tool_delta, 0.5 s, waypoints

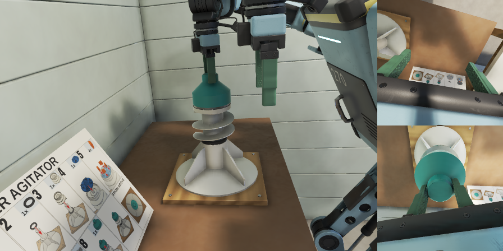R 47 167 822, 0 100 0, 12 0 -99, 47. L 122 128 485, 0 100 0, -14 0 -99, 110. Base. Camera 507, -3 36 93, 100 9 0

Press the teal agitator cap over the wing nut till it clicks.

R500500517500500500490 L500500500 B500500500
